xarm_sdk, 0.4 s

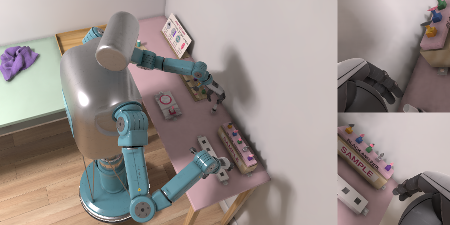R 364 -436 1003, 0 0 -100, 100 0 0, 96, tips 15 -12 123, 24 105 124, 6 106 125. L 600 -21 911, 5 -4 -100, -82 57 -6, 30, tips 15 -24 124, 24 -69 126, 6 -69 125. Base. Camera -157 -846 2213, 30 51 -80, 91 -40 9
right.set_servo_cartesian([364.0, -435.6, 1003.2, -180.0, 0.1, 90.0])
right.set_gripper_position(850)
right.move_thumb(15.1, -12.0, 123.1)
right.move_index(23.8, 105.4, 124.4)
right.move_middle(6.2, 106.3, 125.3)
left.set_servo_cartesian([600.4, -21.0, 911.0, -176.6, -0.2, -125.2])
left.set_gripper_position(264)
left.move_thumb(15.0, -24.3, 124.4)
left.move_index(23.8, -68.9, 125.7)
left.move_middle(6.2, -69.2, 125.3)
base.move(0.0, 0.0, 0.0)

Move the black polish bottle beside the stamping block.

right.set_servo_cartesian([363.9, -435.6, 1003.2, -180.0, 0.0, 90.0])
right.move_thumb(15.0, -12.0, 123.1)
right.move_index(23.2, 105.6, 124.3)
right.move_middle(5.5, 106.3, 125.3)
left.set_servo_cartesian([620.2, -27.5, 899.7, -176.1, -0.1, -126.6])
left.move_thumb(15.0, -24.6, 124.7)
left.move_index(23.7, -69.1, 125.9)
left.move_middle(6.2, -69.2, 125.5)
base.move(-0.2, 0.0, 0.0)
